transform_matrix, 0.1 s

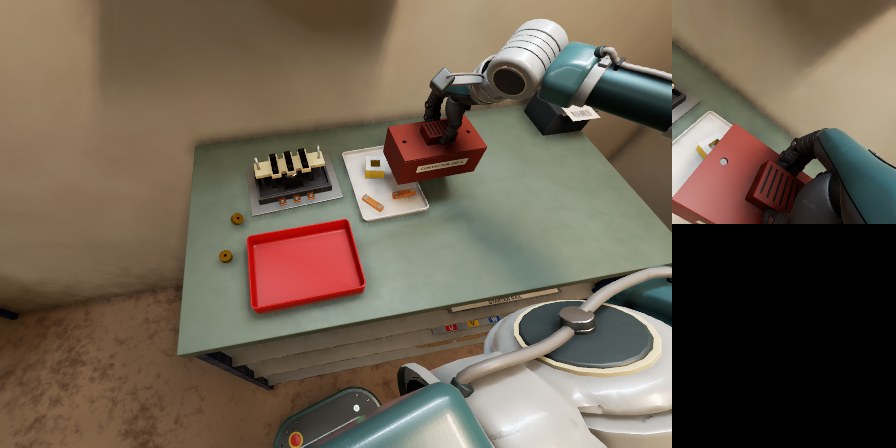R 480 -422 183, 0 1 -100, 98 -19 0, 37, tips 15 20 124, 24 72 125, 6 72 125, -10 43 56, -22 42 51. Base. Head -24 57. Camera 115 -35 605, 49 -22 -84, -41 -91 0
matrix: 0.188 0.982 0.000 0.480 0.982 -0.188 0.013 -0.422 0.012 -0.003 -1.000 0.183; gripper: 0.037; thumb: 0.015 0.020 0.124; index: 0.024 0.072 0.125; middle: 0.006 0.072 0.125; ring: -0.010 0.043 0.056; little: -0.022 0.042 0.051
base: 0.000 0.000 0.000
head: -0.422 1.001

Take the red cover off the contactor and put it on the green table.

matrix: 0.189 0.982 0.000 0.457 0.982 -0.189 0.011 -0.470 0.011 -0.002 -1.000 0.165; gripper: 0.023; thumb: 0.019 0.061 0.108; index: 0.022 0.049 0.119; middle: 0.005 0.051 0.117; little: -0.021 0.041 0.051
